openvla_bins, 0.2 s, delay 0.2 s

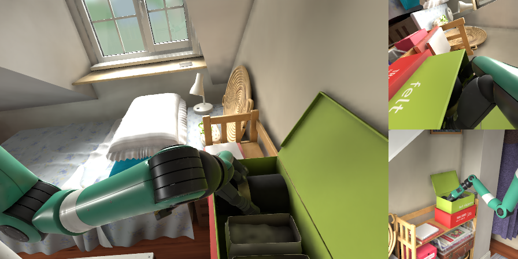R 131 149 477, 71 60 37, 2 -55 84, 58, tips 21 6 154, 22 112 155, 9 56 78. Camera 586, -13 -83 -54

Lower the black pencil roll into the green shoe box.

128 128 128 128 128 128 129 127 102 130 127 152 129 128 128 128
